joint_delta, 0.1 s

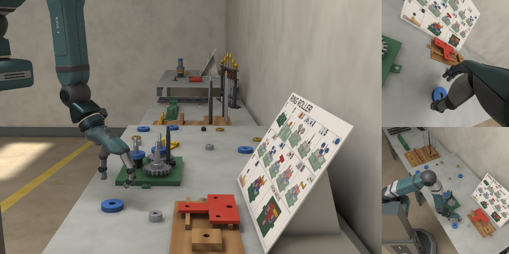R joints 93 53 123 -33 1, 54 -467 68, 1 1 -100, -5 -100 -1, 68, tips 15 5 125, 24 89 126, 6 88 125. Torso joints 769. Base. Camera -705 -1114 437, 85 48 -23, 50 -87 1

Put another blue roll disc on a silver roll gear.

R530521473501493499t500500500i500500500 B500500500
